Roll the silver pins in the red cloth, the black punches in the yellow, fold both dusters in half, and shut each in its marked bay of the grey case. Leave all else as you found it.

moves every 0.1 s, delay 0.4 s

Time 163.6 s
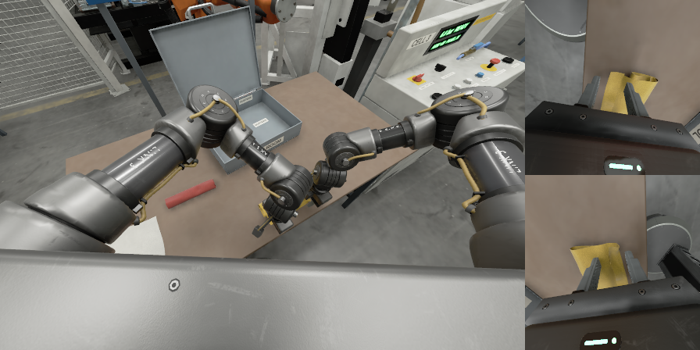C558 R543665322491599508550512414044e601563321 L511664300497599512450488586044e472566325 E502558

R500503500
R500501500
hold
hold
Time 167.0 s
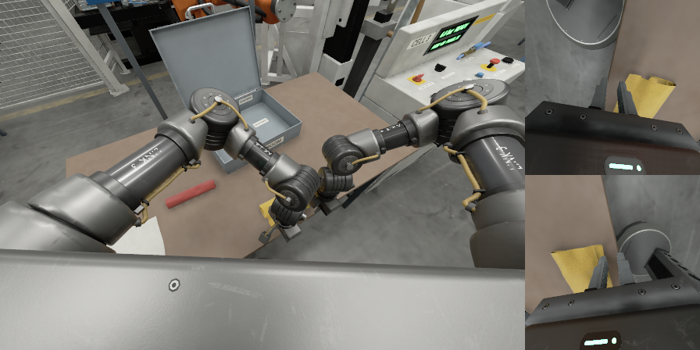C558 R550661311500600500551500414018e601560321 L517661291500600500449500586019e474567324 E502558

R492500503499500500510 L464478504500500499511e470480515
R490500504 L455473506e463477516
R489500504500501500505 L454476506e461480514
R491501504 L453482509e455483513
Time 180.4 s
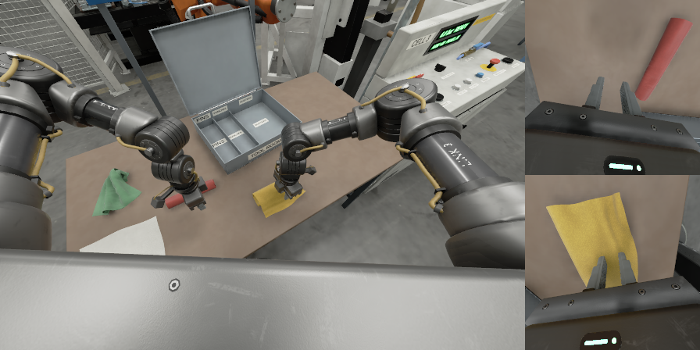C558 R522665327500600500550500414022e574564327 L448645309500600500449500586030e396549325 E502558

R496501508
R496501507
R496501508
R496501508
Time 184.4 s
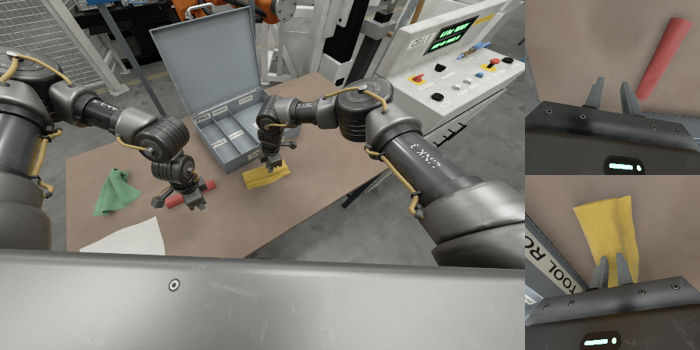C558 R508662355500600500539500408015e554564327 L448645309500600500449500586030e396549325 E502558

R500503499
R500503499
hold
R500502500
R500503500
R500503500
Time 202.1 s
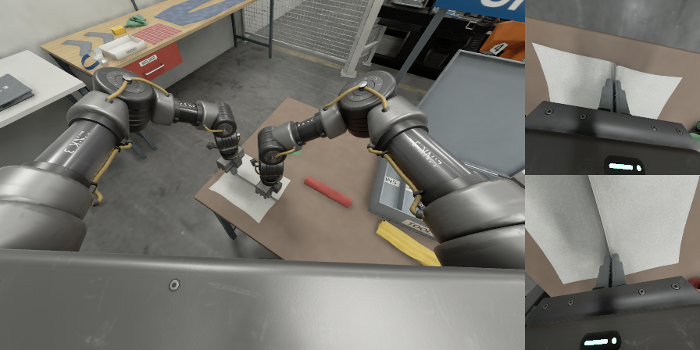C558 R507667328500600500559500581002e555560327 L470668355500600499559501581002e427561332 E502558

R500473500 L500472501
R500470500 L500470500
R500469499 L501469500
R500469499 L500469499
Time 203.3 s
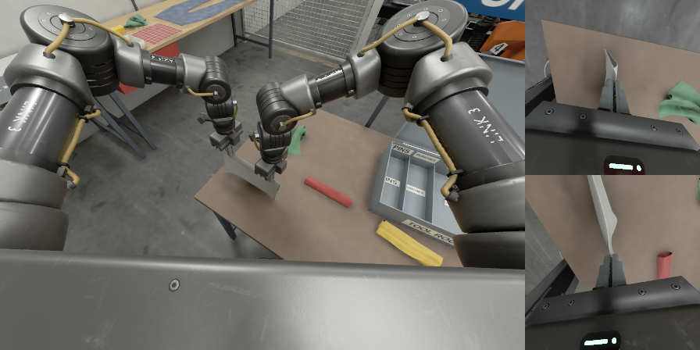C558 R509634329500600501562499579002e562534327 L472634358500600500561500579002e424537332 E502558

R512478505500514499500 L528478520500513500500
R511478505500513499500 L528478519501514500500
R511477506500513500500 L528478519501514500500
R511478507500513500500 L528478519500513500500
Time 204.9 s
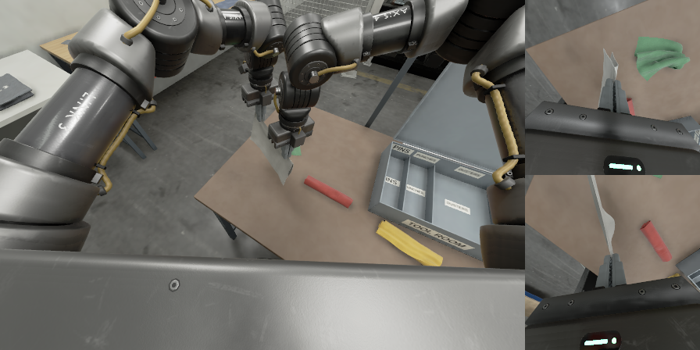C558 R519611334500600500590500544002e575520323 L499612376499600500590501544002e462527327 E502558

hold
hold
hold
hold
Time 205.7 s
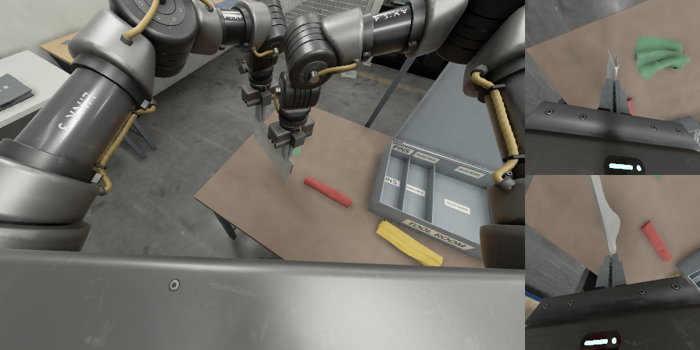C558 R519611334500600500590500544002e575520323 L499612376499600500590501544002e462528327 E502558

B500500496
B500500491
B500500484
B500500478
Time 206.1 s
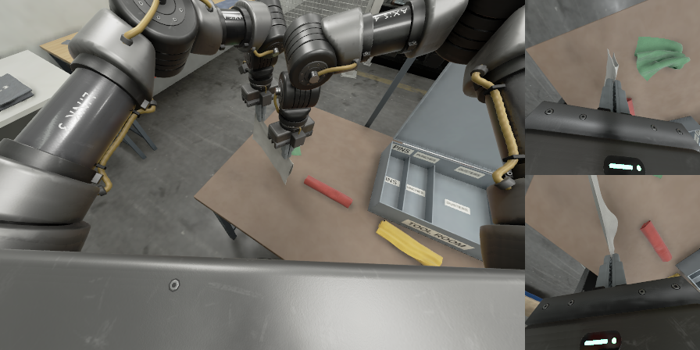C558 R519611334500600500590500544002e575520323 L499612376499600500590501544002e462528327 E502558

B500500472
L502500500 B500500467
R501500499 B500500462
B500500457
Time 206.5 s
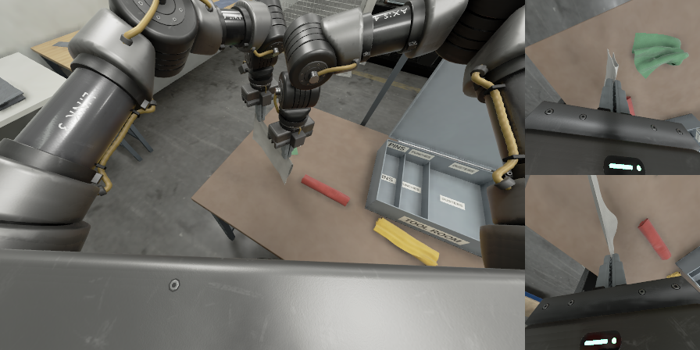C558 R519611334500600500590500544002e575520323 L499612376500600500590501544002e463528327 E502558

B500500452
B500500447
B500500442
B500500439
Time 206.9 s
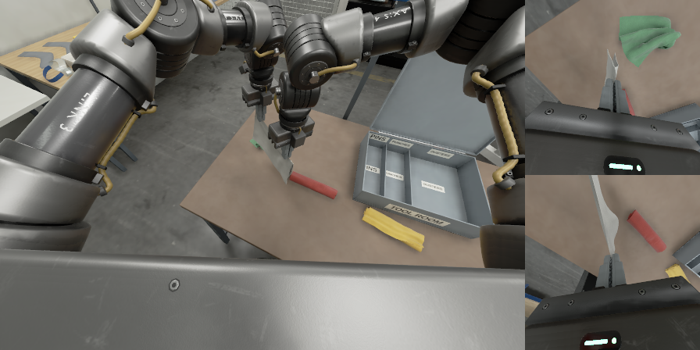C558 R519611334500600500590500544002e575520323 L500612376499600500590501544002e463528327 E502558

L501499499 B500500434
R501500499 B500500431
B500500427
R501499499501501500500 B500500425
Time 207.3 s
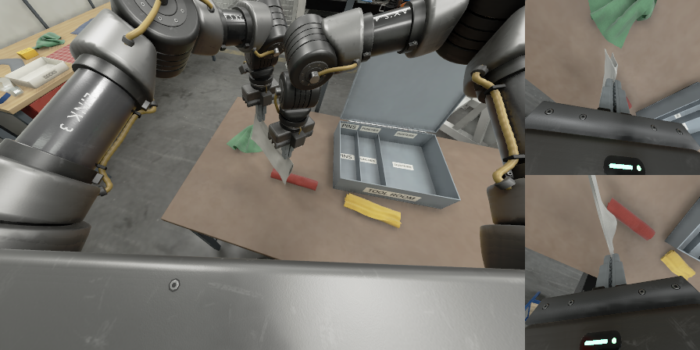C558 R519611334500600500590500544002e575520323 L500612376499600500590501544002e463528327 E502558

B500500421
L500500500 B500500418
R501500499 B500500419
B500500416
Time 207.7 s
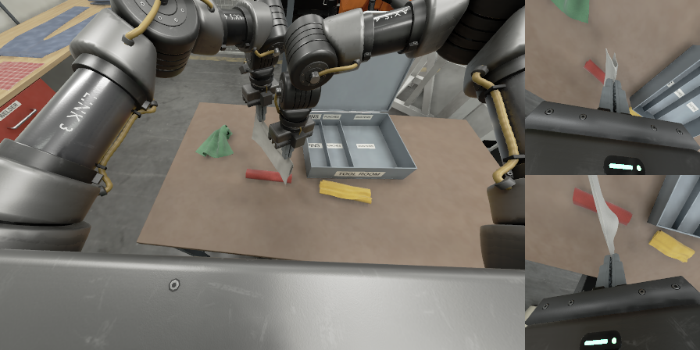C558 R519611334500600500590500543002e575520323 L500612376499600500590501544002e463528326 E502558

B500500415
B500500412
B500500413
B500500412
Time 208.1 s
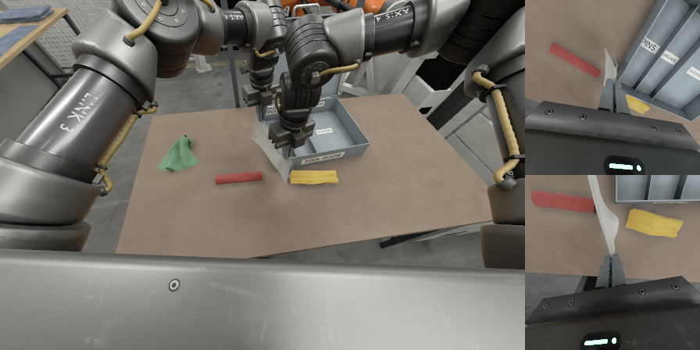C558 R519611334500600501590500543002e575520323 L500612376499600500590501544002e463528326 E502558

B500500414
L500499500 B500500414
B500500416
B500500416
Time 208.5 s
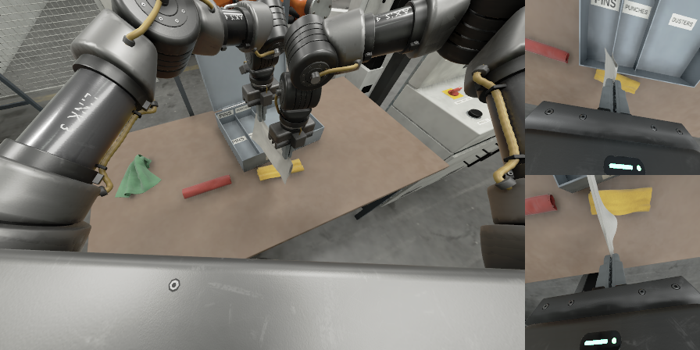C558 R520611334500600500590500543002e575520323 L500612376499600500590501544002e463528326 E502558

B500500417
B500500420
B500500422
B500500425
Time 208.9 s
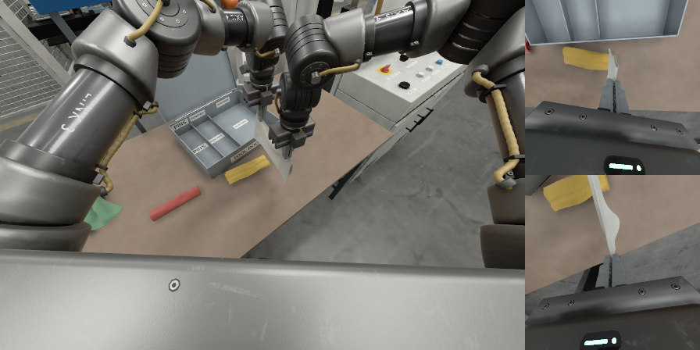C558 R520611334500600501590500543002e576520323 L500612376499600500590501544002e463528326 E502558

B500500430
B500500434
L498500500 B500500437
B500500440
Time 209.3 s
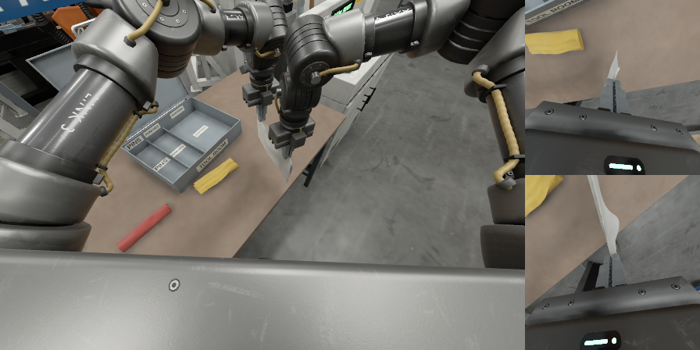C558 R519611334500600501590500543002e575520323 L500612376499600500590501544002e463528326 E502558

B500500446
B500500449
R499500499 B500500455
L499499500500500500500 B500500460
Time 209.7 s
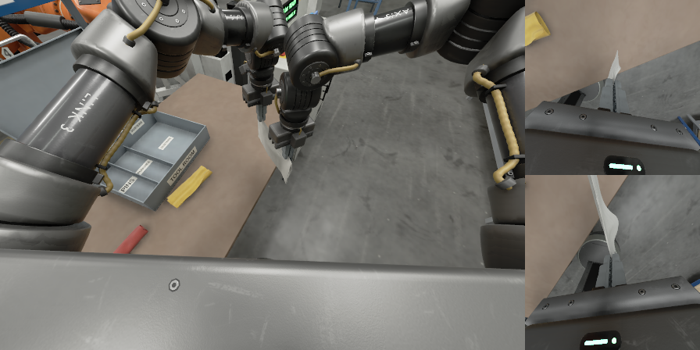C558 R519611334500600501590500543002e575520323 L500612376499600500590501544002e463528327 E502558

B500500466
L498500500 B500500471
B500500476
B500500481
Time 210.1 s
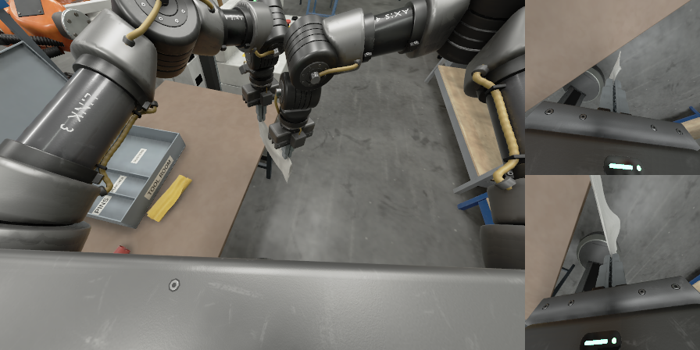C558 R519611334500600501590500543002e575520323 L500612376499600499590501544002e463528327 E502558

R499499500 L498500500 B500500487
B500500494
B501500501
B506500509
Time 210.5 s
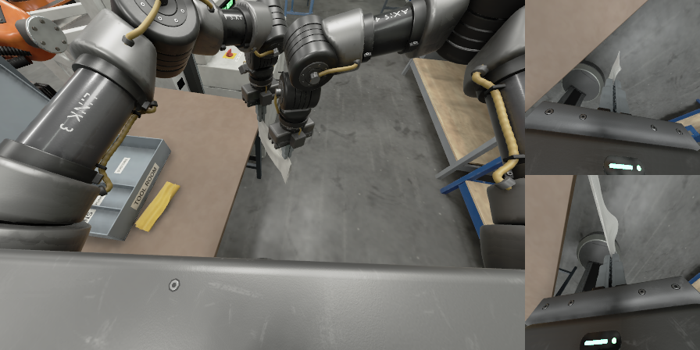C558 R519611334500600501590500543002e575520323 L500612376499600499590501544002e463528327 E502558

B512500519
B518500529
R498502503499499500500 L498502504 B524501538
B530501547
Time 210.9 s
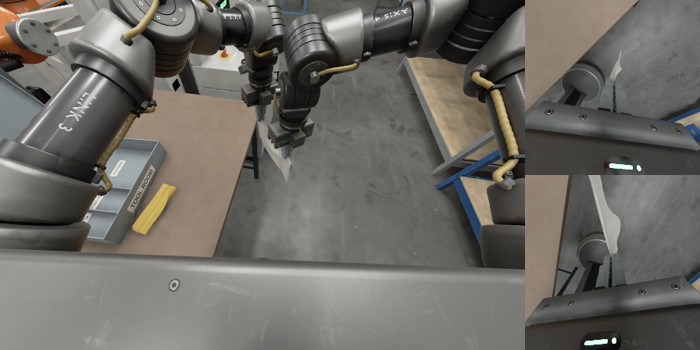C558 R519611334500600501590500543002e575520324 L499612376499600500590501544002e462528328 E502558

B534502554
B538502561
L498499500 B544503568
R499500500500500499500 B547503572
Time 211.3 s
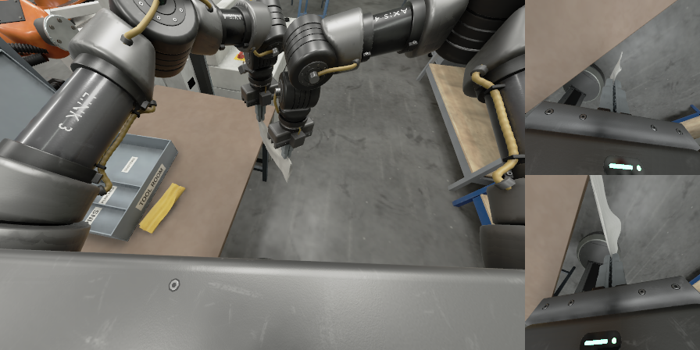C558 R519611334500600500590500544002e575520324 L499612376499600500590501544002e462528327 E502558

L498501502 B549503576
B551504579
R498499499 L498500500 B552504581
B553504582
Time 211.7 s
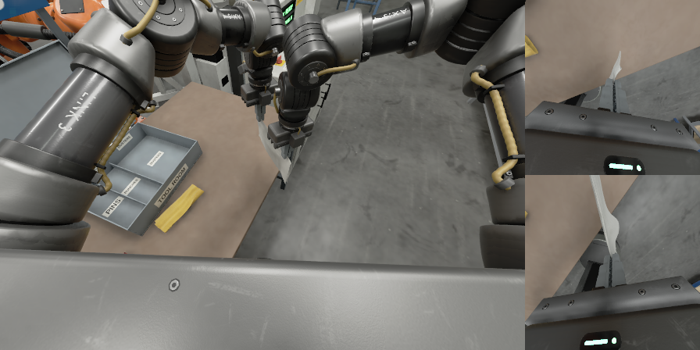C558 R519611335500600501590500544002e574520324 L499611376499600500590501544002e461527327 E502558

B551504579
B550504578
B548504574
B546503571
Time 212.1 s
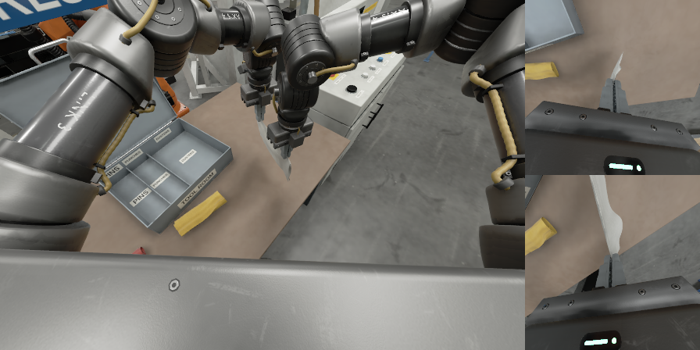C558 R519611334501600500590499544002e574520323 L499612376499600499590501544002e462527327 E502558

B543503565
R500500499 B538503559
L500499499 B534502552
B528502542
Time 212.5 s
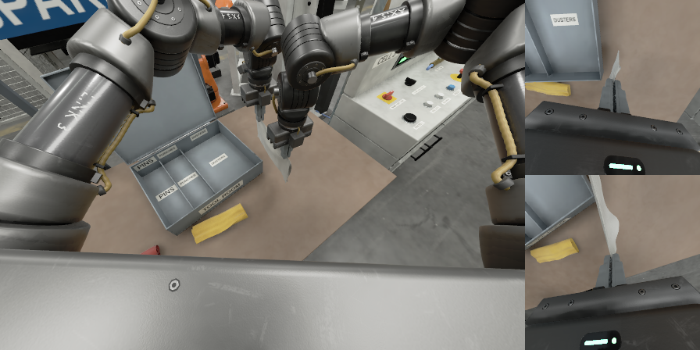C558 R518611334501600500590499544002e574520323 L499612376499600499590501544002e462527327 E502558

B523501534
R502499497 L502498498 B517501526
B511501517
R502499498 L502499499 B504501509
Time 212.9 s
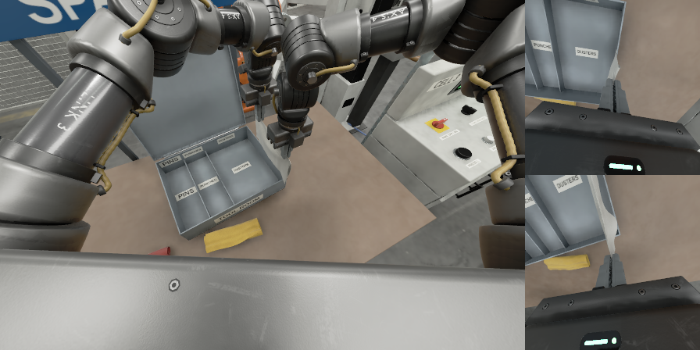C558 R519612334501600500590499544002e575520322 L499612376500600499590501544002e462527326 E502558

hold
hold
hold
hold
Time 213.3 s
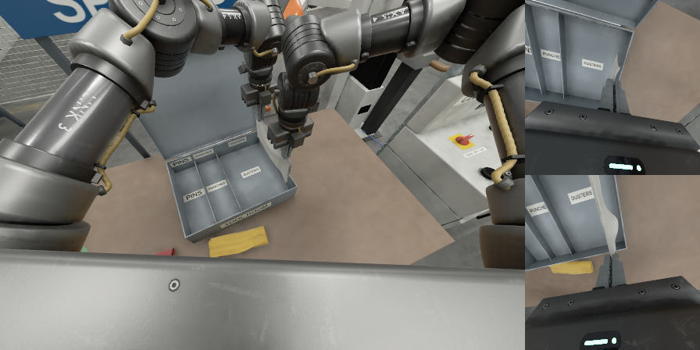C558 R519612334501600500590499544002e575520322 L499612376500600499590501544002e463528326 E502558

hold
hold
hold
hold
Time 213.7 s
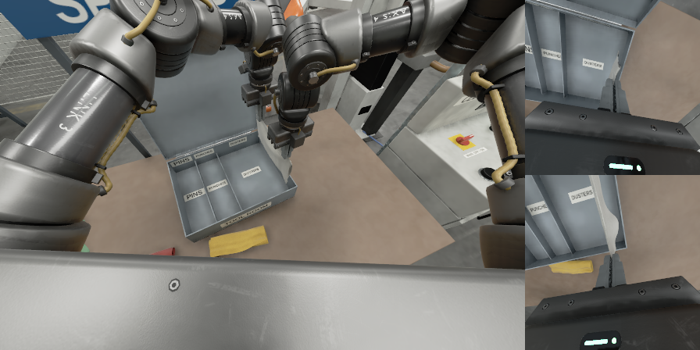C558 R519611334501600501590499544002e575520323 L499612376499600500590501544002e463528327 E502558

R502513501 L502513501 B500500500
R504527504 L503527504
R505535507 L504535506
R505535507 L505535506
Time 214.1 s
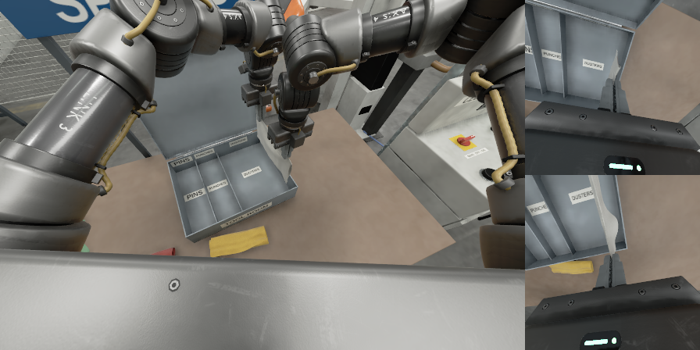C558 R519611334501600500590499544002e575520323 L499612376499600499590501544002e463528327 E502558

R505534505 L505534504501501500500
R504531503 L503531503
R502527502 L501526502501500499500
R500522501 L501521501
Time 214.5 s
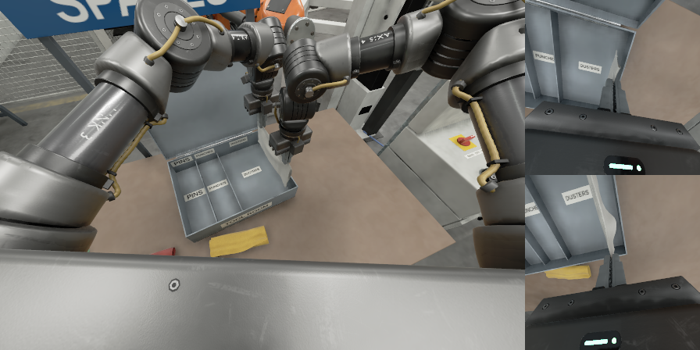C558 R521624336501600500590499544002e575530325 L501625377499600499590501544002e467538327 E502558

R498519500 L498518500
R496517498 L496517498
R494515496501501499500 L494515497501500499500
R492514495 L492514495501500498500e480508508
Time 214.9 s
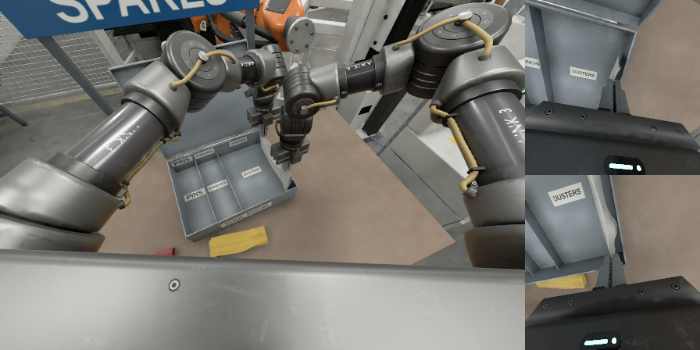C558 R522636338501600500590499544002e574538327 L502636379500600500590500543002e469547327 E502558

R490514495501500498500 L490513495501500497500
R489514495501500497500 L489513495501500497500
R490513495502500497500 L489513495501500498500
R490512495502500498500 L490513495501500498500
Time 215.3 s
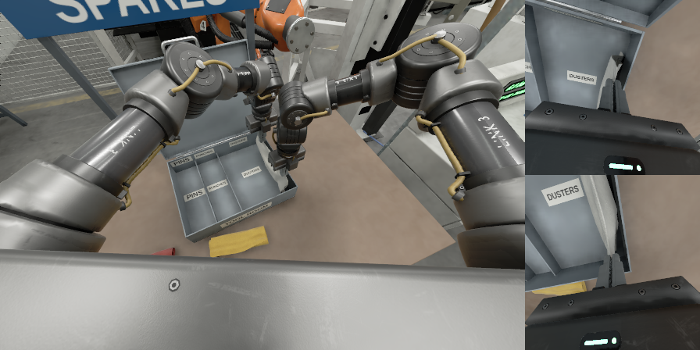C558 R519643336502600501590498543002e571544328 L499643378501600501590498543002e464550329 E502558

R490513495501500498500e481506500 L490513495501500497500
R490513495501500498500e481507500 L490513495501500497500
R489512495501499497500 L489512495501499497500
R488512494501500497500 L488513494502499497500
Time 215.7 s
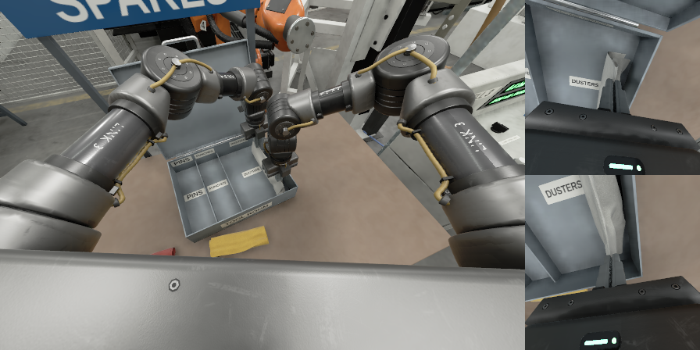C558 R515648334505600503590494543002e564548328 L495648376505600502590495543002e454553331 E502558

R489512494502500497500 L488512494502500497500
R489512494502500497500 L489511494502501497500
R488511494502500497500 L489511494501500497500
R488511494502500497500 L488511494501500496500
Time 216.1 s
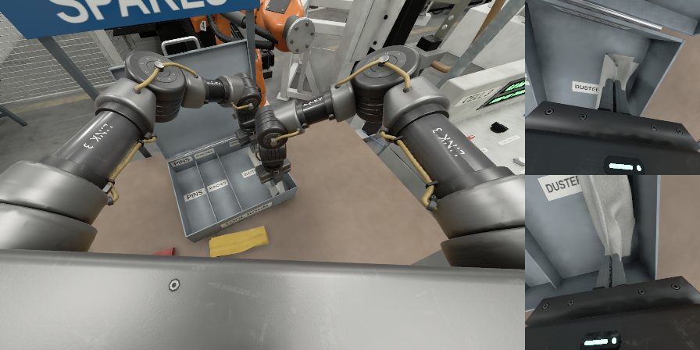C558 R511654332509599504590490543002e555552328 L490654373509600504589490544002e444555333 E502558

R488510494502500496500 L487511494502500496500
R488510494502500496500 L488510494502500496500
R488509494502500497500 L489509494501500497500
R489508494502499497500 L490508495501500497500
